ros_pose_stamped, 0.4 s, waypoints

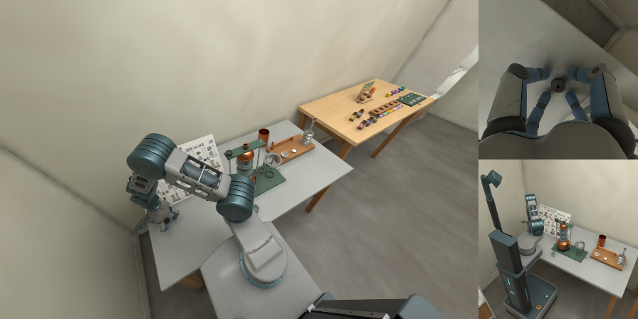R 468 283 19, 0 0 -100, 97 -23 0, 50, tips 0 -34 157, 34 0 157, 0 34 157, -34 0 157. Base. Camera 8 123 837, 57 -34 -75, -51 -86 0
pose: {position: {x: 0.4679, y: 0.2831, z: 0.0194}, orientation: {x: 0.786, y: 0.619, z: 0.000, w: 0.002}}
gripper: {position: 0.0498}
thumb: {thumb_x: 0.0000, thumb_y: -0.0345, thumb_z: 0.1574}
index: {index_x: 0.0343, index_y: 0.0000, index_z: 0.1573}
middle: {middle_x: 0.0000, middle_y: 0.0343, middle_z: 0.1574}
ring: {ring_x: -0.0344, ring_y: 0.0000, ring_z: 0.1573}
base: {forward: 0.0000, left: 0.0000, turn_left: 0.000}

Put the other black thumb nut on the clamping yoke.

pose: {position: {x: 0.4676, y: 0.2844, z: 0.0193}, orientation: {x: 0.786, y: 0.619, z: 0.000, w: 0.002}}
gripper: {position: 0.0345}
thumb: {thumb_x: 0.0000, thumb_y: -0.0225, thumb_z: 0.1574}
index: {index_x: 0.0233, index_y: 0.0000, index_z: 0.1573}
middle: {middle_x: 0.0000, middle_y: 0.0223, middle_z: 0.1574}
ring: {ring_x: -0.0234, ring_y: 0.0000, ring_z: 0.1573}
base: {forward: -0.0001, left: 0.0000, turn_left: 0.000}
